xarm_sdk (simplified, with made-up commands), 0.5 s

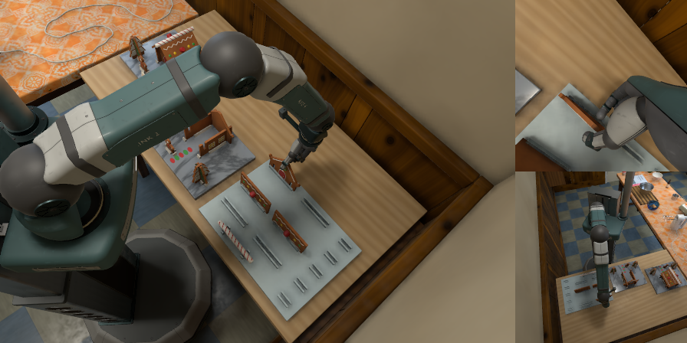R 533 229 96, -48 -36 -80, 64 48 -60, 13, tips 16 19 124, 20 49 107, 6 44 68. Base. Camera 340 -249 998, 10 45 -89, 100 -5 8
arm.set_servo_cartesian([532.5, 229.0, 95.6, -143.1, 0.0, 127.1])
arm.set_gripper_position(113)
arm.move_thumb(16.1, 18.8, 124.5)
arm.move_index(19.6, 49.4, 106.7)
arm.move_middle(6.4, 43.8, 68.1)
base.move(0.0, 0.0, 0.0)

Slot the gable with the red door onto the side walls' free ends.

arm.set_servo_cartesian([532.5, 229.0, 95.7, -143.1, 0.0, 127.1])
arm.set_gripper_position(26)
arm.move_thumb(17.9, 28.9, 124.5)
arm.move_index(19.4, 49.7, 106.7)
arm.move_middle(6.2, 43.8, 68.7)
